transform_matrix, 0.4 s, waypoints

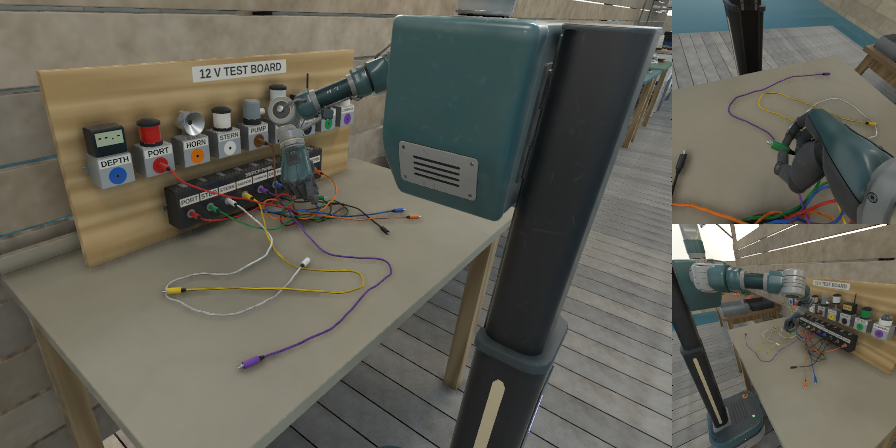R 454 -170 120, -21 -33 -92, -60 78 -14, 0, tips 18 37 106, 18 58 108, 7 45 62, -10 43 56, -22 42 51. Base. Camera -169 574 557, 53 -71 -46, -78 -62 5
matrix: -0.770 -0.604 -0.208 0.454 -0.526 0.784 -0.329 -0.170 0.362 -0.144 -0.921 0.120; gripper: 0.000; thumb: 0.018 0.037 0.106; index: 0.018 0.058 0.108; middle: 0.007 0.045 0.062; ring: -0.010 0.043 0.056; little: -0.022 0.042 0.051
base: 0.000 0.000 0.000

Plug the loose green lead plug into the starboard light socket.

matrix: -0.499 -0.867 0.011 0.467 -0.791 0.450 -0.415 -0.227 0.355 -0.215 -0.910 0.139; thumb: 0.022 0.064 0.084; index: 0.025 0.030 0.084; little: -0.021 0.042 0.051
